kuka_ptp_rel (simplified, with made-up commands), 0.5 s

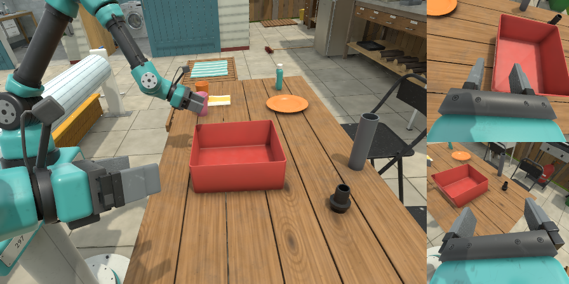R joints 16 15 107 82 41 35, 598 -297 377, 74 61 -29, 67 -66 33, 94. L joints 0 31 124 15 -38 150, 640 287 203, 87 -1 -49, -2 -100 -1, 50. Camera 737 -574 610, -6 83 -56, 100 1 -8

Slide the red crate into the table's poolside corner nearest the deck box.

L: PTP_REL {A1 1.07, A2 6.11, A3 -1.33, A4 -2.22, A5 -4.79, A6 2.17}
